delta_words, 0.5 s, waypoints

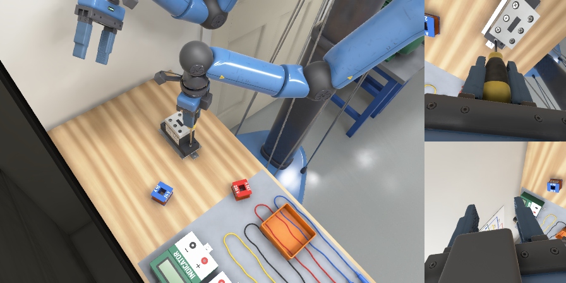R -222 532 544, -23 66 -71, 48 71 51, 56. L 11 728 529, 0 100 0, 42 0 91, 30. Base. Camera 911, 8 85 53, 100 -9 0

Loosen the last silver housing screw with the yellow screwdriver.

R right 0 L up 1 away 1 cw 62 close 30 B500500500
